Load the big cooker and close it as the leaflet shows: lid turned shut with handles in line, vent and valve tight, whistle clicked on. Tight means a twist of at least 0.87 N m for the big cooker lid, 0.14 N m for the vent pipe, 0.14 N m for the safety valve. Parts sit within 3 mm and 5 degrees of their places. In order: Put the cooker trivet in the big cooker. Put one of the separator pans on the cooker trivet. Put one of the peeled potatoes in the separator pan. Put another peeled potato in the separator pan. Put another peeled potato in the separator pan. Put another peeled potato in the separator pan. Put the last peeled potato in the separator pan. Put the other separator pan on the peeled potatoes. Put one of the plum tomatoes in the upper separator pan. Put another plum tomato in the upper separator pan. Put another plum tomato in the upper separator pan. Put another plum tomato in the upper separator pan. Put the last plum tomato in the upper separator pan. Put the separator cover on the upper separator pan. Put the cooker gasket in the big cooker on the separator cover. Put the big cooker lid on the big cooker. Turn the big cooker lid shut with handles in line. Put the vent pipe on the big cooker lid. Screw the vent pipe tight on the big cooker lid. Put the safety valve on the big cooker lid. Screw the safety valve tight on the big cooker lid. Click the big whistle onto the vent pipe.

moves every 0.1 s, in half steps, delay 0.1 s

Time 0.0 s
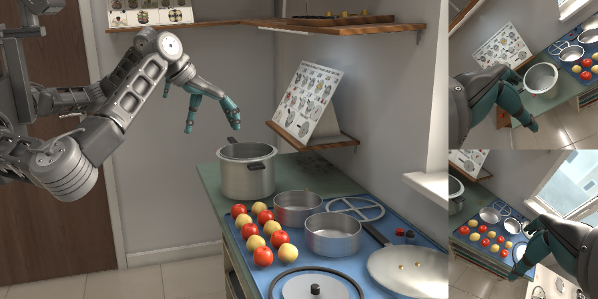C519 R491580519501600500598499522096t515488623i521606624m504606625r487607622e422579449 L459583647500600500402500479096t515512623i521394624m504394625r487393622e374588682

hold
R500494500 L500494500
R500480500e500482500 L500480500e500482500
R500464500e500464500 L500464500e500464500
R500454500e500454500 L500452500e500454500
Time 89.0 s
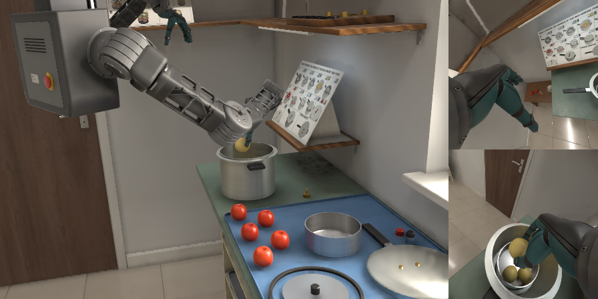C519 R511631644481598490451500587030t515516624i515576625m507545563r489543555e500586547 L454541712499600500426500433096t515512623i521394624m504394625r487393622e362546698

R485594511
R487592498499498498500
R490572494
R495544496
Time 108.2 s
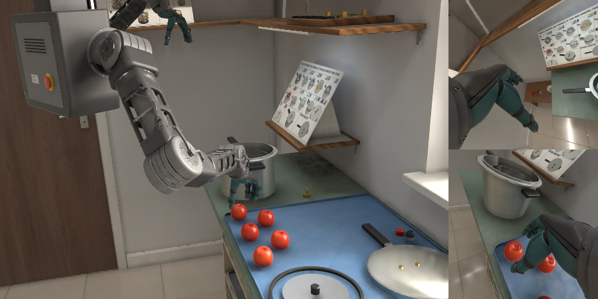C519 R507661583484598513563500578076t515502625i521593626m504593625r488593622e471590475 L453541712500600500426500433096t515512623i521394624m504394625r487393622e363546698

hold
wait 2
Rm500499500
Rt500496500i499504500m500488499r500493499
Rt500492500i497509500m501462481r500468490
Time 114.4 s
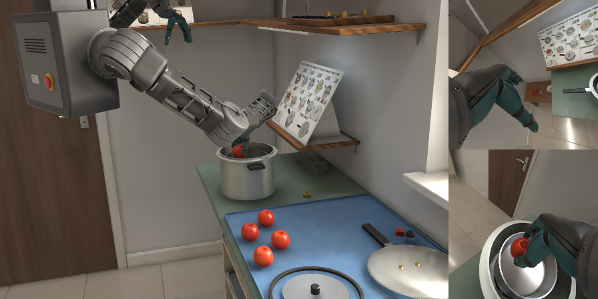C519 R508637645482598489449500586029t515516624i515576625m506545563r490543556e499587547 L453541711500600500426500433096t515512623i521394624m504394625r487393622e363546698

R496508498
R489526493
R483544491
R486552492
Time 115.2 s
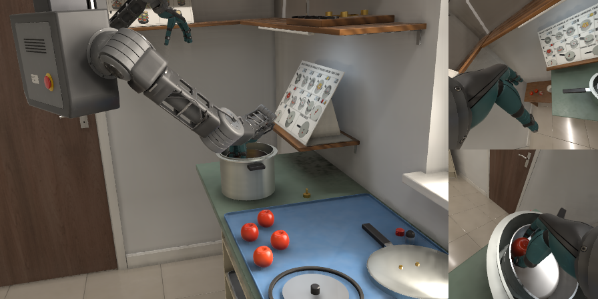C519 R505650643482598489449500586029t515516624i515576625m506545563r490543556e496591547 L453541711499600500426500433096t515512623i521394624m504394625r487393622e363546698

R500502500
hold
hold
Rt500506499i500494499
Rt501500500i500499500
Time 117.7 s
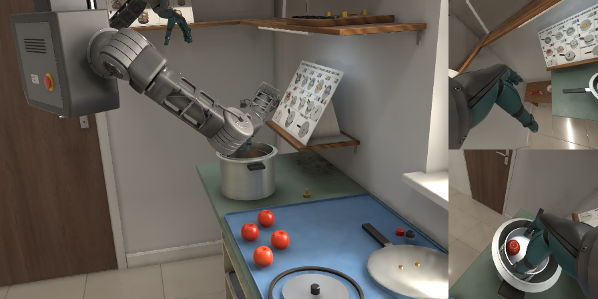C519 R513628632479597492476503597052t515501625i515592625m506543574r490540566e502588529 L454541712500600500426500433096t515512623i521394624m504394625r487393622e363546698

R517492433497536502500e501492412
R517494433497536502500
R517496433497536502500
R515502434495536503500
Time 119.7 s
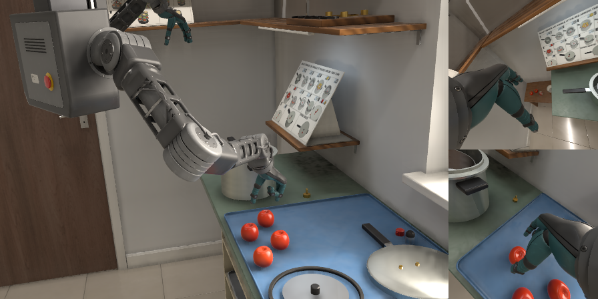C519 R528657573476596512588517544052t515501625i515592625m506543574r490540566e482583476 L453541711500600500426500433096t515512623i521394624m504394625r487393622e362546698

R504518479497516499500
R502508492
hold
hold
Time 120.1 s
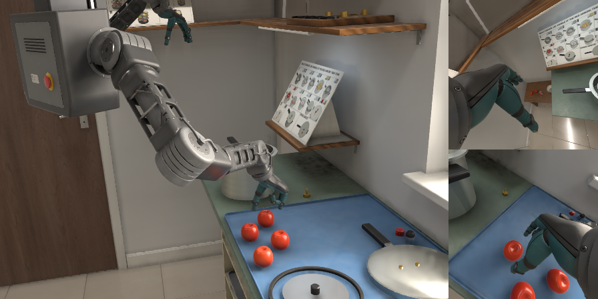C519 R529661569477596514592517535052t515501625i515592625m506543574r490540566e478585475 L453541712500600500426500433096t515512623i521394624m504394625r487393622e362546698

hold
R496520509t500511500i500487500
R493540516
R489546518t500511500i500488500
R492538509t500510500i500488500
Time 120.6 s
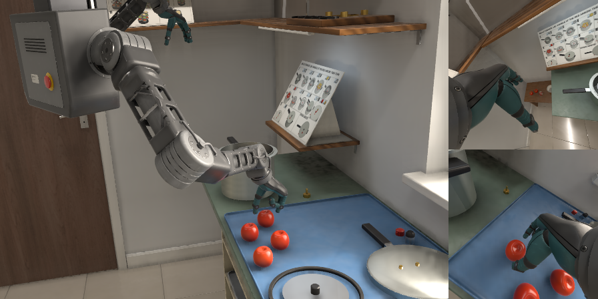C519 R528666571477596513592517535036t515510625i515580625m506543574r490540566e476590478 L453541712499600500426500433096t515512623i521394624m504394625r487393622e362546698

R495524503t500510500i500493500
Rt500498500i500499500
Rt501503499i501496499m500500499r500500499
Rt501508499i501492499m500500497r500500497
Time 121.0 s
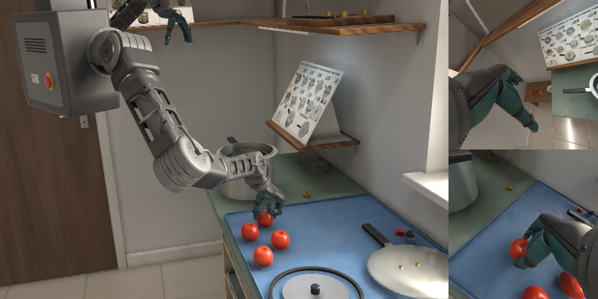C519 R527670572478597513592516535032t515513625i515576626m506543574r490540566e475591480 L454541711500600500426500433096t515512623i521394624m504394625r487393622e362546698

R497502499t500511498i501489498
Rt500511499m500500497r500500497
Rt500513499i501488498m500500497r500500497
Ri501488498m500500497
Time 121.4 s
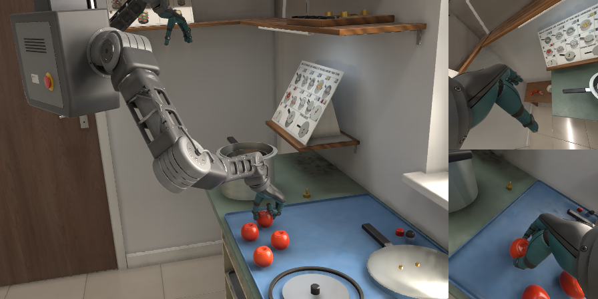C519 R527670572478597513592516535029t515514624i515574625m506543570r490540562e475591480 L454541712500600500426500433096t515512623i521394624m504394625r487393622e362546698

Rm500500497r500500497
Rm500500497r500501497
hold
Rm500500497r500501498
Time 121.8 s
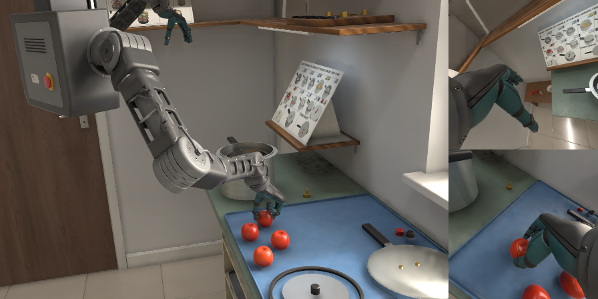C519 R527670572477596513592517535028t515515624i515574625m506543567r490540559e475591479 L454541712500600500426500433096t515512623i521394624m504394625r487393622e362546698

R500496500
R498474501
R499448507m500501499r500501499
R499428526500496500500
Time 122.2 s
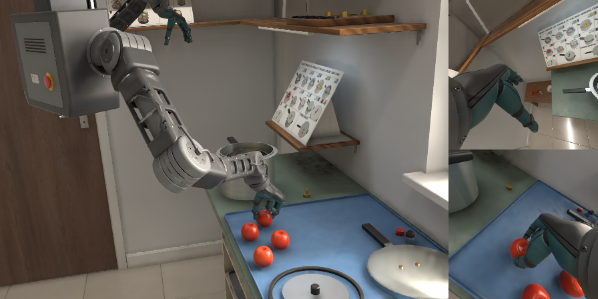C519 R526667572477596513592517535028t515515624i515574625m507543564r490541557e476589478 L453541711499600500426500433096t515512623i521394624m504394625r487393622e362546698

R493420548500492500500
R489422566501490502500
R488426576499490503500
R485428580498490501500
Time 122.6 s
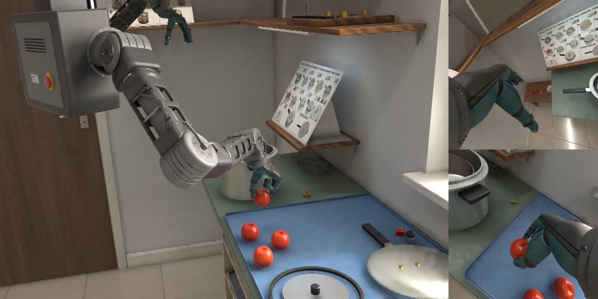C519 R525651583476596512590517540029t515515624i515574625m506544563r490542556e481590484 L453541711499600500426500433096t515512623i521394624m504394625r487393622e363546698

R486428581500490500500
R487428579500488500500
R488428580500488500500
R485432582501490502500
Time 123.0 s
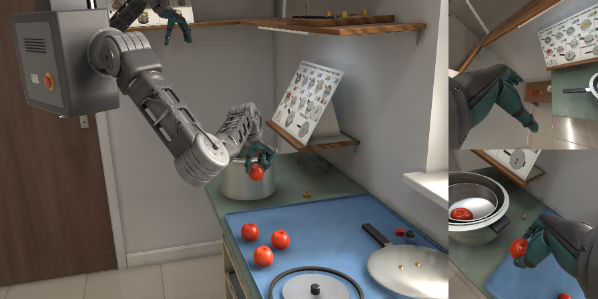C519 R522635600475596510586517548029t515515624i515574625m506544563r490542556e488594498 L453541711499600500426500433096t515512623i521394624m504394625r487393622e363546698

R484438585501490502500
R485450591500488500500
R485464596500488500500
R483488599500490500500
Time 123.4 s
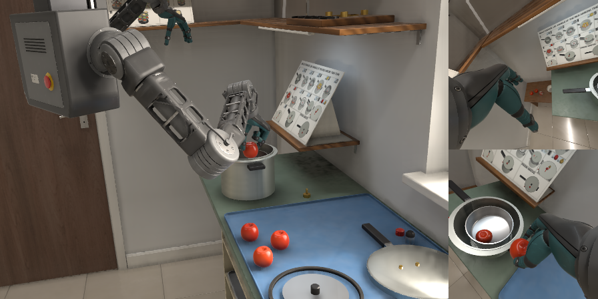C519 R518623619474596508582518554029t515515624i515574625m506544563r490542556e493596518 L454541711499600500426500433096t515512623i521394624m504394625r487393622e363546698

R481510600500490500500
R480524603502490499500
R483530599502490499500
R479542585502492499500
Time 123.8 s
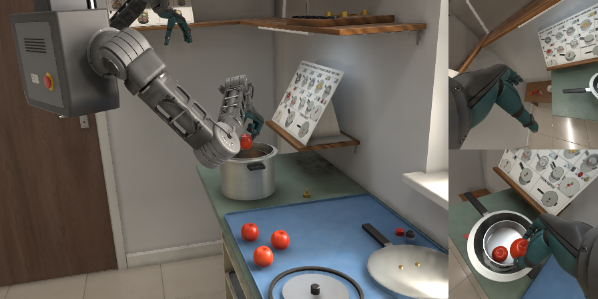C519 R514625641474596506578518561029t515515624i515574625m506544563r490542556e492597538 L454541711499600500426500433096t515512623i521394624m504394625r487393622e363546698

R481552568502494499500
R482554542
R488546523500498500500
R492528507
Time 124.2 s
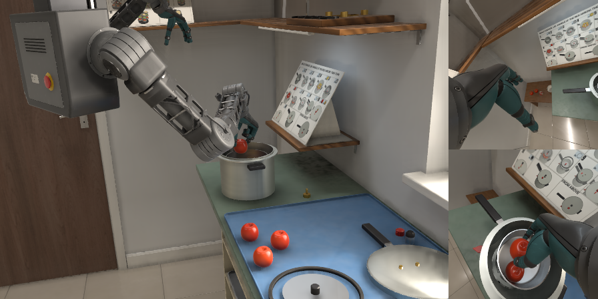C519 R510635654474596504575518564029t515515624i515574625m506544563r490542556e488597547 L453541712499600500426500433096t515512623i521394624m504394625r487393622e363546698

hold
R502500499
hold
R499502503
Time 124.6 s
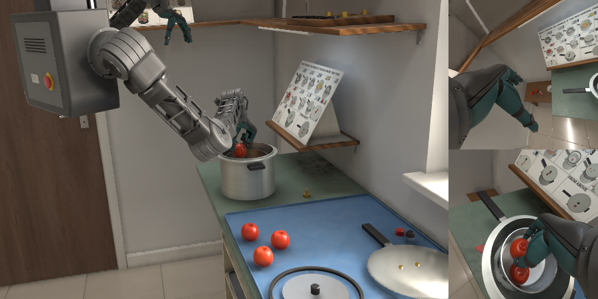C519 R510638655474596504575518564029t515515624i515574625m506544563r490542556e487598547 L454541711500600500426500433096t515512623i521394624m504394625r487393622e362546698

R496518509
R492534514
R489546513e492504509
R492548509e492504507
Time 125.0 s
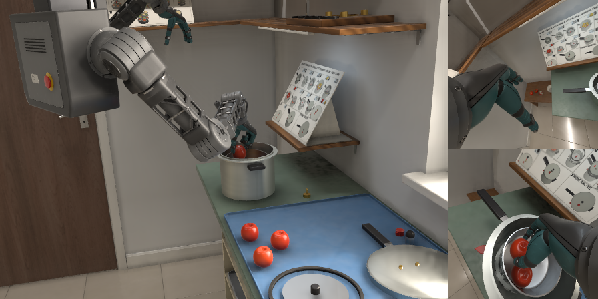C519 R509643657473596504575518564028t515515624i515574625m506544563r490542556e486598549 L453541712499600500426500433096t515512623i521394624m504394625r487393622e363546698

R498540504
R498528501
R500514500
hold
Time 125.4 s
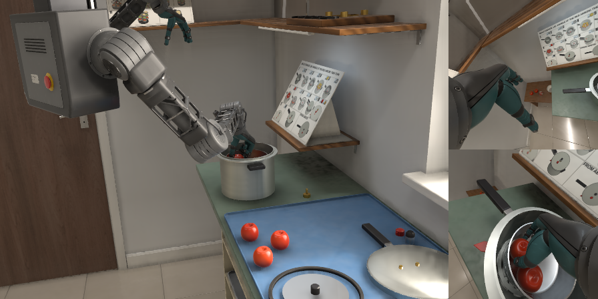C519 R508650657473596504575518564028t515515624i515574625m506544563r490542556e485599549 L453541711499600500426500433096t515512623i521394624m504394625r487393622e363546698

hold
R500502500
Rt500508499i501491499m500501499r500501500
Rt500503500i500497500m500501500
Rt500499500i500501500m500499500r500499500
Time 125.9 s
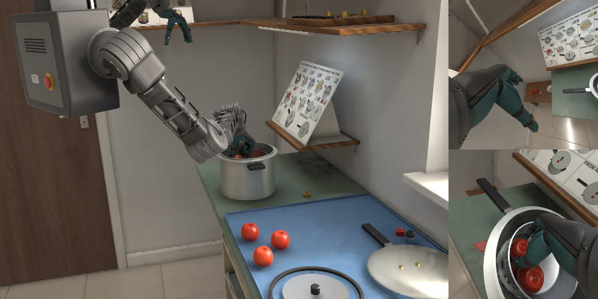C519 R508650658474596504575518564029t515515624i515574625m506545563r490543556e484599549 L454541712500600500426500433096t515512623i521394624m504394625r487393622e363546698

Rt500497500i500503500m500499501r500499500
Rt500497500i500504500
hold
hold
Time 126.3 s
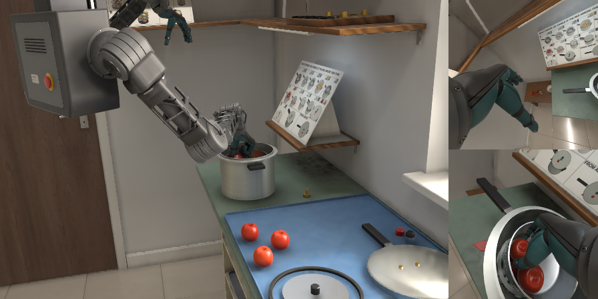C519 R508651657474596504575518564035t515511625i515578625m506544564r490542556e484599549 L453541711499600500426500433096t515512623i521394624m504394625r487393622e363546698

Rt500501500i500502500m500500503r500499503
Ri500502500m500500506r500499505
Rm500499506r500499505
R500494500
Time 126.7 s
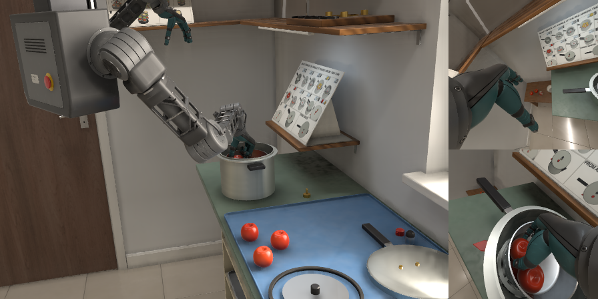C519 R508651658474596504575518564035t515512625i515580625m506544569r490541561e484599549 L453541711500600500426500433096t515512623i521394624m504394625r487393622e363546698

R502472499m500500501
R508448493m500500501r500500501
R522430478m500500502r500500503
R534426458t500501500m500500503
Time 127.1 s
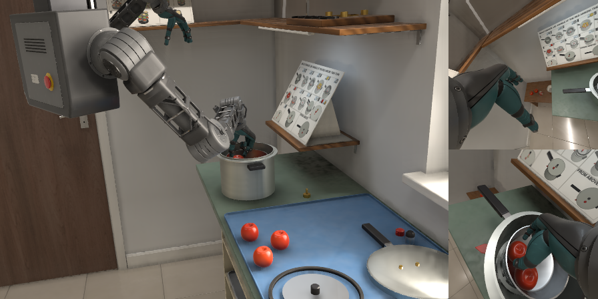C519 R509643656474596504575517564034t515512625i515580625m506543571r490541562e486598549 L453541712500600500426500433096t515512623i521394624m504394625r487393622e363546698

R538444433r500500503
R535466416m500500502
R527482422
R520490445
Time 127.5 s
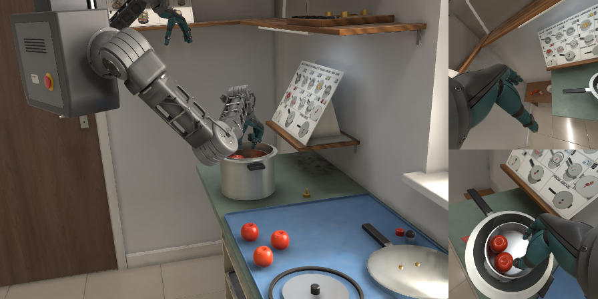C519 R517632642474596505575517564034t515513625i515580625m506543574r490541566e491597537 L454541711500600500426500433096t515512623i521394624m504394625r487393622e363546698

R510496473e509494472
R504498491
hold
hold
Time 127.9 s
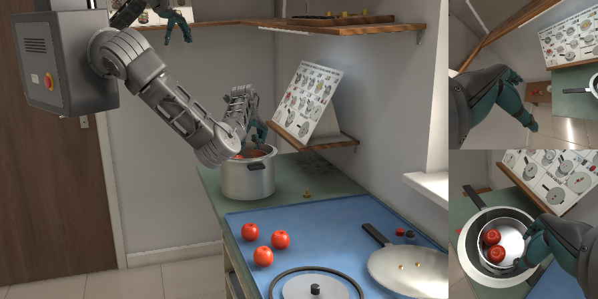C519 R519631636474596504575518564034t515513625i515580625m506543574r490541566e493597530 L454541712500600500426500433096t515512623i521394624m504394625r487393622e362546698

R496488477500496496500t500494500i500506500
R494476448499492489500t500489500i500512500
R490474418498488485500
R487480404497486483500
